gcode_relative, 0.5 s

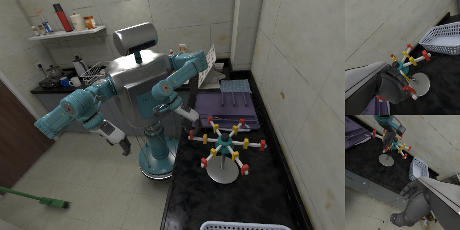R 489 -309 312, -24 -9 -97, 84 47 -26, 52, tips 15 14 124, 21 80 125, 4 80 125. L 571 -17 260, 3 0 -100, -78 -62 -2, 9, tips 14 -35 124, 23 -59 125, 6 -59 125. Base. Camera 978 -307 766, -69 36 -62, 55 82 -14

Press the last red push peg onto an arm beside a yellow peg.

T1 G91 G1 X0.0 Y0.0 Z0.0 A0.0 B0.0 C0.0 S51.9
T2 G91 G1 X0.1 Y0.1 Z-16.3 A0.0 B0.0 C0.0 S0.0
T2 M100 (middle) 0.7 1.2 -0.9
